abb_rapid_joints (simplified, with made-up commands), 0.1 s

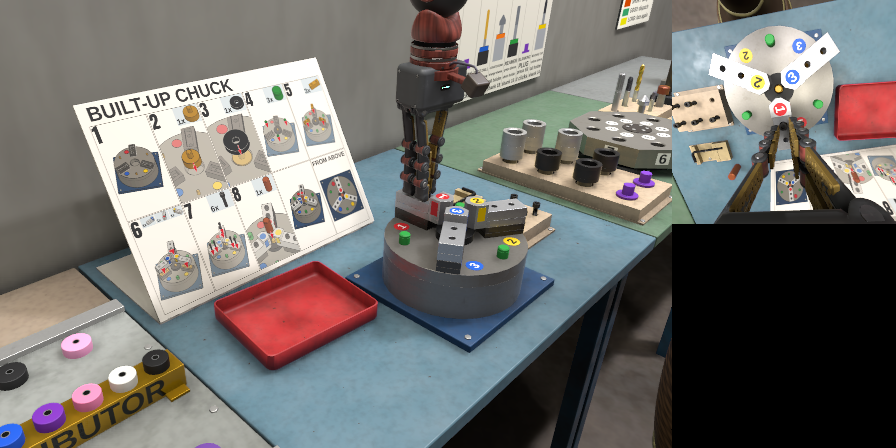R joints -26 13 32 94 0 40 21, 518 243 152, 0 0 -100, -10 99 0, 16. Torso joints 205. Camera -93 780 507, 75 -47 -47, -53 -85 1
MoveAbsJ [-26.5,13.4,32.2,94.1,-0.3,40.1,20.8], v10, fine, tool0;
g_MoveTo 16.3;
Set_torso [204.8];

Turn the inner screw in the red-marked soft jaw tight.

MoveAbsJ [-26.3,13.6,32.1,93.9,0.4,40.4,12.6], v10, fine, tool0;
g_MoveTo 7.9;
